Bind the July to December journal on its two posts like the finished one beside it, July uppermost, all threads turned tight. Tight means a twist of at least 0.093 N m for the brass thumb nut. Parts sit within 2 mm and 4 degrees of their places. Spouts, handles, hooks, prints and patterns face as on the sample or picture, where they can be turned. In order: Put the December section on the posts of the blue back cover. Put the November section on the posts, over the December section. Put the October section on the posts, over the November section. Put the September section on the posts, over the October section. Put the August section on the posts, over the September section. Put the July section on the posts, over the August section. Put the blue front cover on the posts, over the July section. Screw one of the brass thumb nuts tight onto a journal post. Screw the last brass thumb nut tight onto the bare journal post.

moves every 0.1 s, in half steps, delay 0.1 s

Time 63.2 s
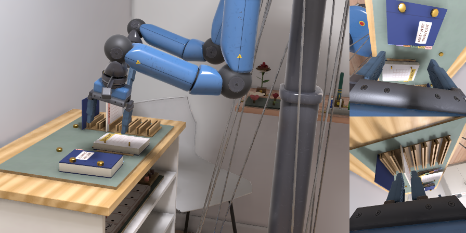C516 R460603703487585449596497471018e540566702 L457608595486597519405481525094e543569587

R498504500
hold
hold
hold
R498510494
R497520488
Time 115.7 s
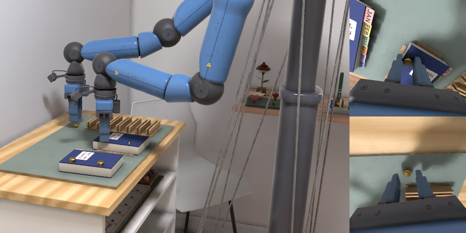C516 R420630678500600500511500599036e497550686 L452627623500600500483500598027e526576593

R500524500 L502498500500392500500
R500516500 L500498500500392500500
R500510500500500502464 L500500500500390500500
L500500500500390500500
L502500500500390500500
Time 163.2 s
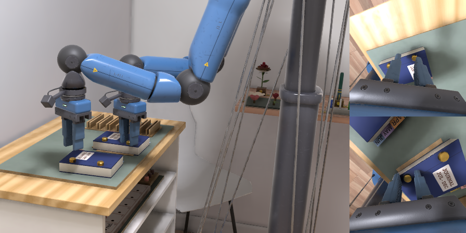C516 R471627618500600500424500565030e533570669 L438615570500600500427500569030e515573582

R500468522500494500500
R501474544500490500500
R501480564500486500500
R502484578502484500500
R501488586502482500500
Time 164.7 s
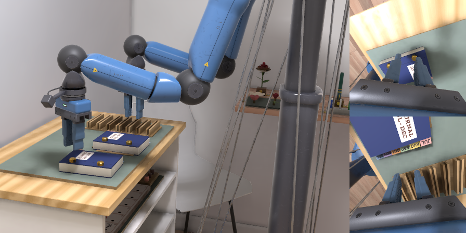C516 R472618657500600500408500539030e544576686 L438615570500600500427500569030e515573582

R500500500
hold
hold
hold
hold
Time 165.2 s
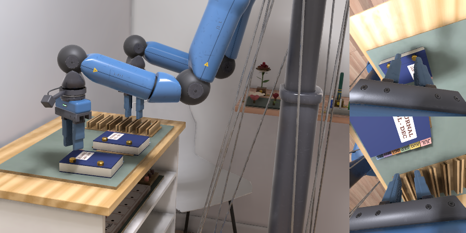C516 R472618657500600501408500540030e544576686 L438615570500600500427500569030e515573582

hold
hold
hold
hold
hold
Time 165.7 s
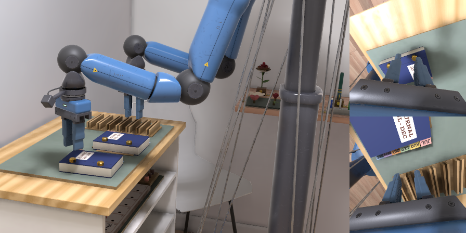C516 R472618657500600501408500540030e544576686 L438615570500600500427500569030e515573582

done
